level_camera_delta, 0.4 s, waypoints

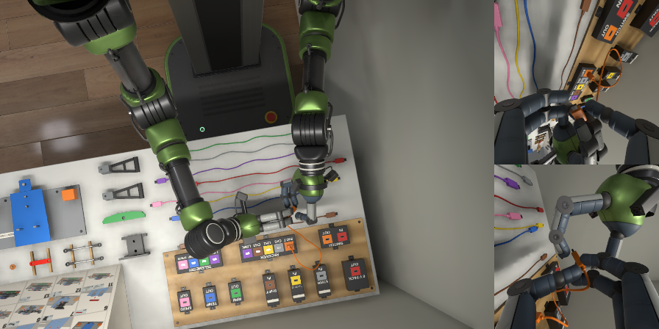R 115 1274 -26, 96 14 23, 15 -99 -5, 0, tips 0 -2 125, 12 13 134, -12 -2 125. L 120 1288 -19, -24 77 -59, 41 -47 -78, 21, tips 0 20 129, 12 -18 130, -12 -19 131. Base. Camera 1401, 0 100 8, 100 0 0

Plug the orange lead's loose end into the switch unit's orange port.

R509501493490494504500t500518483i500473480m500490493 L518483535509483506501t500501500i500500500m500500500 B500501500
